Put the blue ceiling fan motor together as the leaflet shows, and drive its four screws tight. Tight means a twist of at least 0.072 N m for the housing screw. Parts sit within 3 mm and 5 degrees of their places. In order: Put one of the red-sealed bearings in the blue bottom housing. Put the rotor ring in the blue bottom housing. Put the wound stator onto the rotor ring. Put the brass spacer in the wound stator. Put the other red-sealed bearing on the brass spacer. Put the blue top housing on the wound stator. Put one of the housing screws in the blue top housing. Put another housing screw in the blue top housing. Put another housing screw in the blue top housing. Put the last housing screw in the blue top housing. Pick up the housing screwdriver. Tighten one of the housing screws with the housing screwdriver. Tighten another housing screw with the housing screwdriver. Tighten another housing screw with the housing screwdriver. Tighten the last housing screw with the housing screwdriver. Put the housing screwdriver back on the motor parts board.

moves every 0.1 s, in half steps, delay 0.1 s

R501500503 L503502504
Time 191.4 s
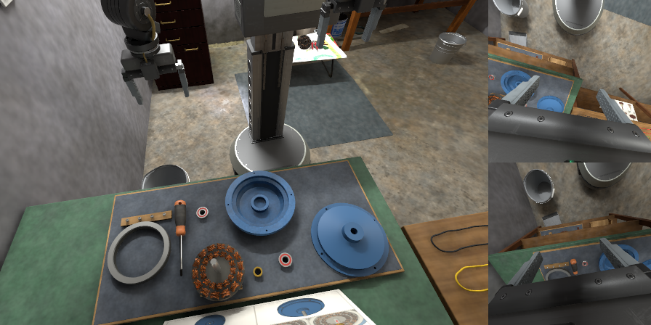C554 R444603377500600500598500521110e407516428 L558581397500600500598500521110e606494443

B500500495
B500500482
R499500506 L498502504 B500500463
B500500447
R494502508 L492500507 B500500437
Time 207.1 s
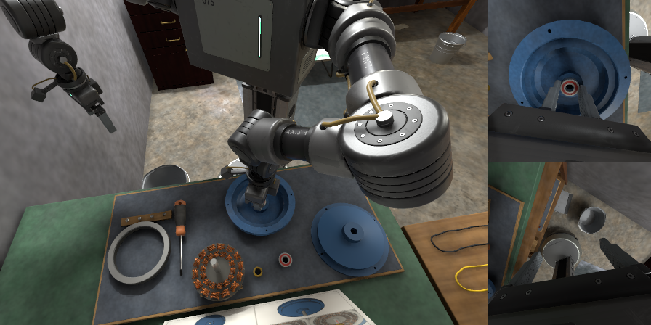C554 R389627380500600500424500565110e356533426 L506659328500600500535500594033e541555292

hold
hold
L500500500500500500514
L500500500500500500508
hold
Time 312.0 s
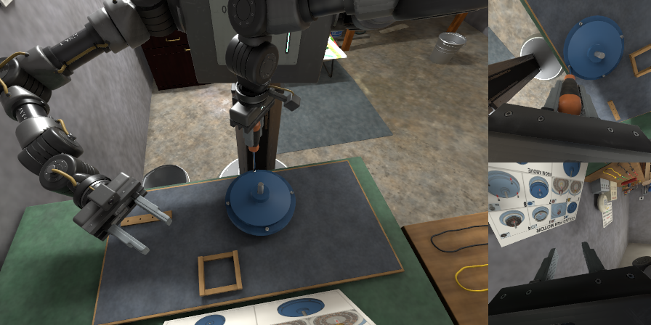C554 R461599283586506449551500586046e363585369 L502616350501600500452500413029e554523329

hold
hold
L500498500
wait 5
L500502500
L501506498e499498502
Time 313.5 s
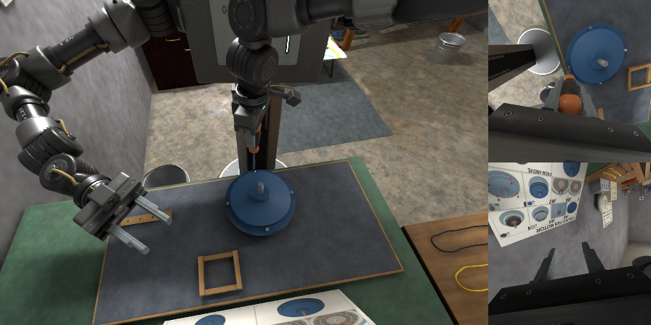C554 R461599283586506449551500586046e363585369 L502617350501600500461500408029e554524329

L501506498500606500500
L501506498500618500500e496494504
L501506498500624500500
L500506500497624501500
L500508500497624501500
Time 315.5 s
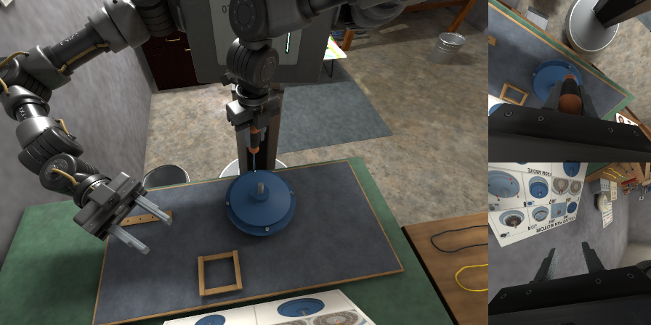C554 R461599283586506449551500586046e363585369 L502617350500600500592500539029e553518332

L499506502502618501500
L500498500502578501500
L500490500502534501500
L500488500502486501500
L499492502500452500500
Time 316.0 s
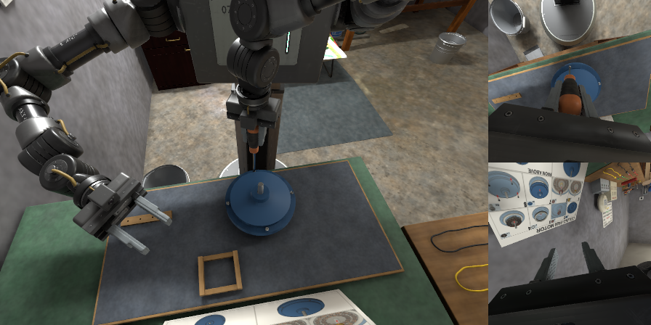C554 R461599283586506449551499586046e363585369 L502617350500600501594500466029e554516333

L499498502500418500500e500498500
L500500500500394500500
L501500498500382500500
L502500501500378500500
L502498501500378500500
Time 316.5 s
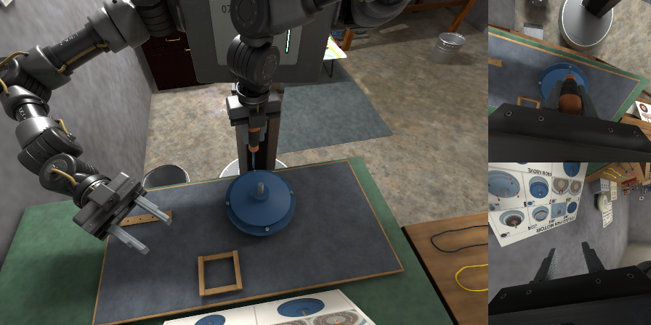C554 R461599283586506449551500586046e363585369 L502616350499600501595500532029e554516333

L500498500500376500500e500502500
L500500500500376500500
L500500500500378500500
L502500501500378500500
L500500500500376500500
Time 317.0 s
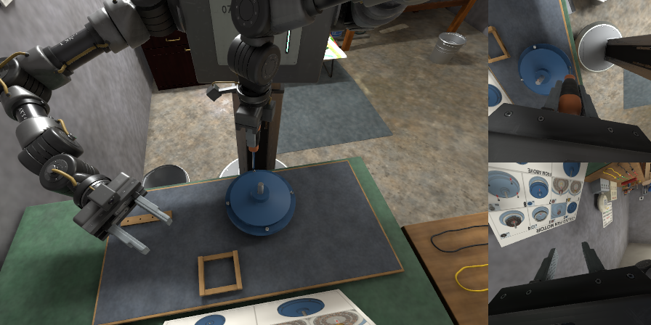C554 R461599283586506449551500586046e363585369 L502616350499600500522500598029e555518332

L500500500500376500500e498502499
L500500500500376500500
L502498501500376500500
L502500501500376500500
L500500500500376500500
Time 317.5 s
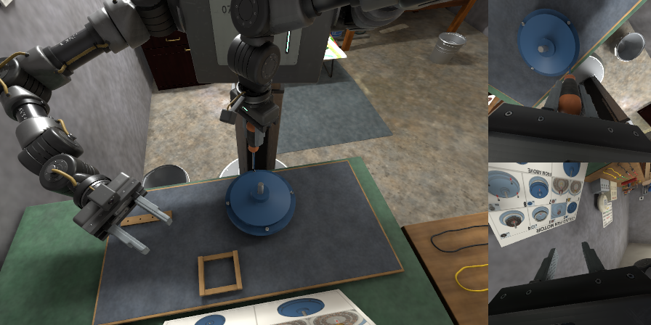C554 R461599283586506449551500586046e363585369 L502616350499600500428500569029e555520331

L500500500501378498500e496502500
L500498500501378498500
L499498502500378500500
L501500503500378500500
L502500501500376500500
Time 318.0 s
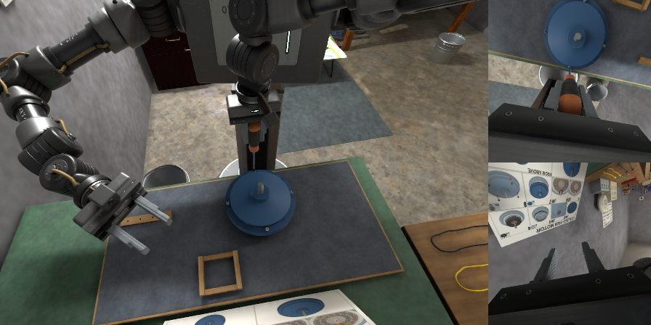C554 R461599283586506449551500586046e363585369 L502616350500600500403500475029e555521330

L502500501500376500500e499504497
L500500500500384500500
L499500502500424500500
L499500502500466500500
hold
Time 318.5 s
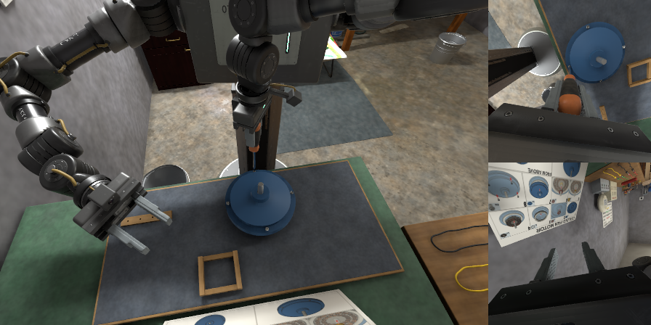C554 R461599283586506449551500586046e363585369 L502616350500600500462500407029e555523329

hold
hold
L502502501
L502506501
L502512501
L500512500500504500500
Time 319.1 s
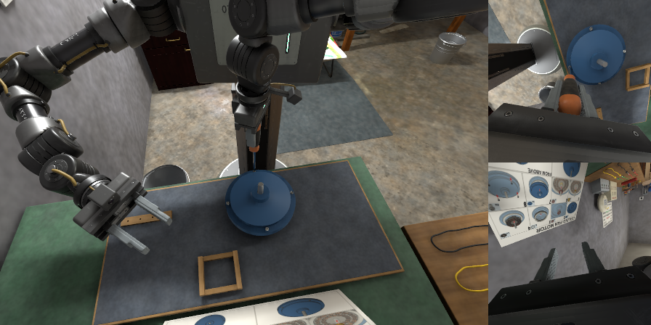C554 R461599283586506449551500586046e363585369 L502617350501600500465500406029e554523329

L503510499500524500500
L503508499501548498500
L503508499500582500500
L503508499501606498500e496494504
L501508498501620498500e495492506
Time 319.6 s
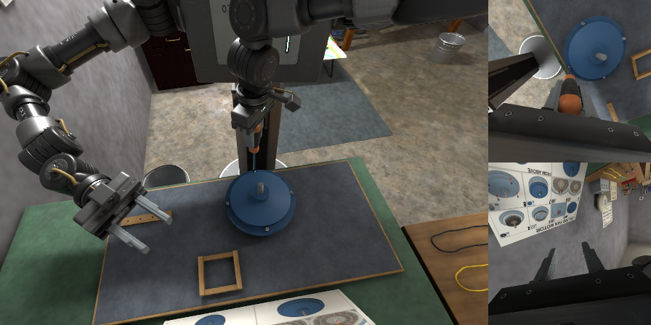C554 R461599283586506449551500586046e363585369 L502617350500600500440500420029e555524328

L501508498498624499500e493492505
L501508498498624499500e495496502
L501508498498624499500e495498502
L502508496500624500500e496498503
L502508496500624500500e498496504
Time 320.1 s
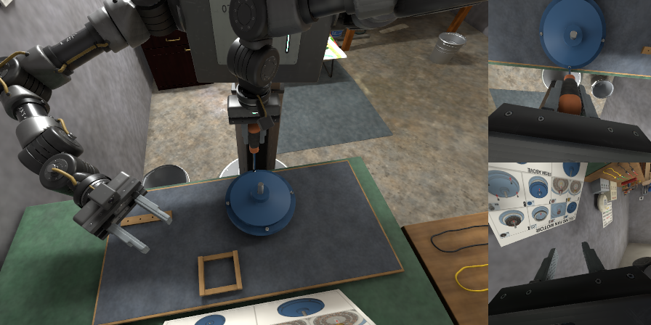C554 R461599284586506449551500586046e363585369 L502617350500600500400500507029e554522330

L501508498499626502500
L499508497497624501500
L499508497497624501500
L499508497500624500500
L499508497499624502500e496496503
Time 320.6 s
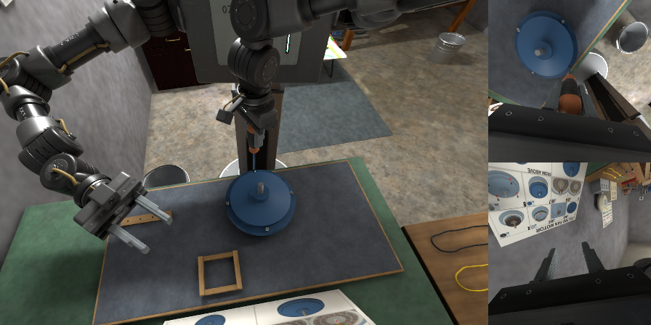C554 R461599283586506449551500586046e363585369 L502617350500600500455500589029e554521330

L499508497499624502500e496494504
L498508499499624502500e496494504
L498508499499624502500e496498503
L498508499499626502500e496500503
L498508499502624501500e497500501
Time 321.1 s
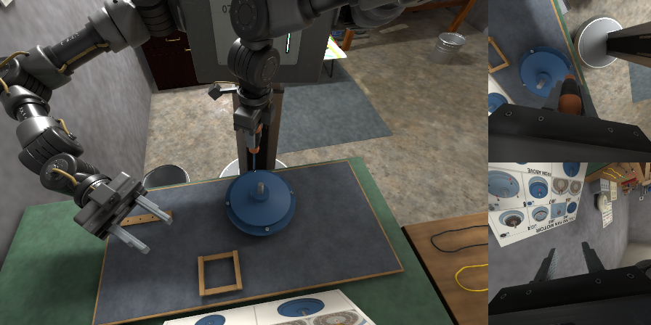C554 R461599283586506449551500586046e363585369 L502617350500600500552500585029e554518332

L497508501502624501500e495500502
L497508501502624501500e495498502
L499508502501626503500
L499506502502618501500
L499498502502578501500
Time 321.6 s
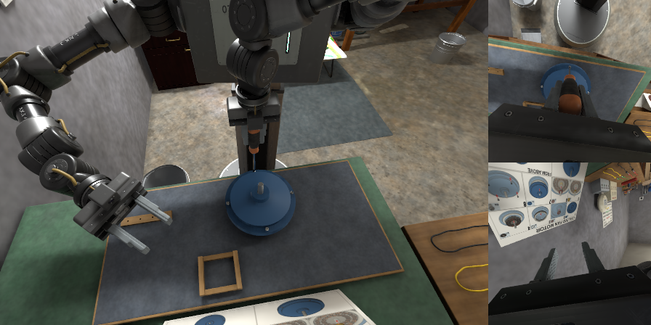C554 R461599283586506449551500586046e363585369 L502618350500600500600500500029e553517333

L499490502502532501500
L500488500502486501500
L500492500500454500500
L500498500500418500500e503502499
L500500500500394500500
